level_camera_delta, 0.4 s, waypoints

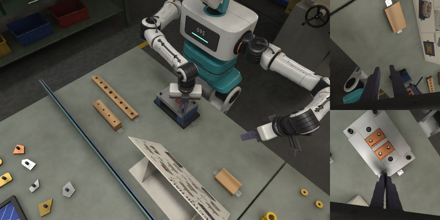R 88 857 604, 0 100 4, 100 0 -6, 6. L 328 776 425, -28 91 31, -90 -14 -40, 26. Base. Camera 983, 1 82 58, 100 -1 0

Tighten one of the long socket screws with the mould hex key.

R499501502500517499494 L500500500 B500500500
